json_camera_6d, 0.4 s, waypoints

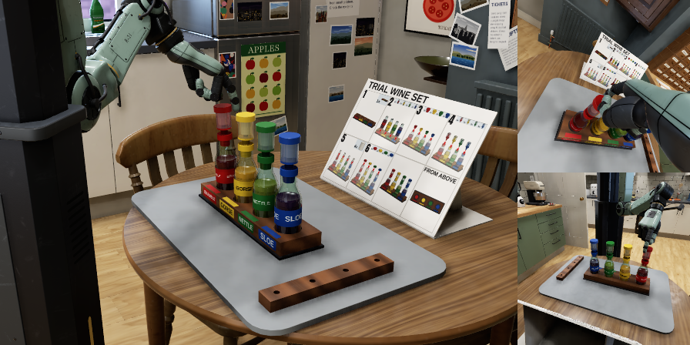R -125 -143 1325, 0 94 35, 98 -6 17, 0, tips 41 93 114, 37 132 145, 7 48 78, -13 45 71. Base. Camera 576, 0 -94 -35
{"arm": {"position": [-0.125, -0.143, 1.325], "rotation": [-0.179, -0.342, 0.922, 0.984, -0.063, 0.167], "gripper": 0.000, "thumb": [0.041, 0.093, 0.114], "index": [0.037, 0.132, 0.145], "middle": [0.007, 0.048, 0.078], "ring": [-0.013, 0.045, 0.071]}, "base": [0.000, 0.000, 0.000]}

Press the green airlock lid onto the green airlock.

{"arm": {"position": [-0.091, -0.145, 1.327], "rotation": [-0.180, -0.342, 0.922, 0.984, -0.060, 0.169], "gripper": 0.000, "thumb": [0.042, 0.094, 0.114], "index": [0.037, 0.132, 0.145], "middle": [0.007, 0.048, 0.077], "ring": [-0.013, 0.045, 0.071]}, "base": [0.000, 0.000, 0.000]}
